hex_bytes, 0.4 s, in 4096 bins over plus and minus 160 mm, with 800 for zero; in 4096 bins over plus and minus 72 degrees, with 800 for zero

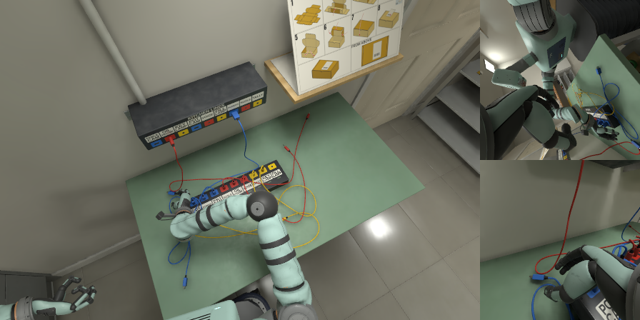R -287 928 316, -61 73 30, 44 0 90, 33, tips 13 16 104, 18 62 105, 3 62 105. L -445 732 14, 35 49 79, -91 -1 41, 21, tips 14 -16 90, 14 -62 91, 5 -37 63. Base. Camera 1806, -3 88 47, 100 3 0

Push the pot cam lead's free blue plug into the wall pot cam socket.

7E28C19AA8418027CC94A800800800800800800800800800800800800800800800BDF800800800800800800800800800800800800
